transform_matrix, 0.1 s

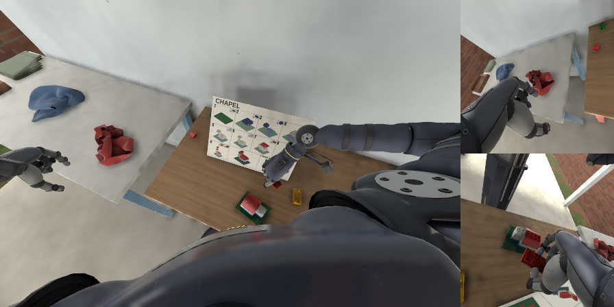R 264 -239 125, 0 0 -100, -33 94 0, 17, tips 17 23 107, 18 65 108, 7 45 62, -10 43 56, -22 42 50. L 398 369 318, 0 1 -100, -100 0 0, 40, tips 15 -9 124, 15 -84 126, 6 -43 74, -10 -40 66, -21 -39 59. Base. Head -17 60. Camera 115 -20 706, 48 -15 -87, -29 -96 0
right matrix: -0.944 -0.330 0.001 0.264 -0.330 0.944 -0.001 -0.239 0.000 -0.001 -1.000 0.125; gripper: 0.017; thumb: 0.017 0.023 0.107; index: 0.018 0.065 0.108; middle: 0.007 0.045 0.062; ring: -0.010 0.043 0.056; little: -0.022 0.042 0.050
left matrix: 0.000 -1.000 -0.002 0.398 -1.000 0.000 0.007 0.369 -0.007 0.002 -1.000 0.318; gripper: 0.040; thumb: 0.015 -0.009 0.124; index: 0.015 -0.084 0.126; middle: 0.006 -0.043 0.074; ring: -0.010 -0.040 0.066; little: -0.021 -0.039 0.059
base: 0.000 0.000 0.000
head: -0.299 1.049

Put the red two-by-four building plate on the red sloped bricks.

right matrix: -0.906 -0.423 0.001 0.245 -0.423 0.906 -0.002 -0.199 0.000 -0.002 -1.000 0.117; gripper: 0.002; thumb: 0.017 0.025 0.105; index: 0.019 0.059 0.106; ring: -0.010 0.043 0.055; little: -0.021 0.041 0.051
left thumb: 0.015 -0.009 0.125; index: 0.015 -0.085 0.126; ring: -0.010 -0.040 0.065; little: -0.021 -0.039 0.058
head: -0.296 1.048
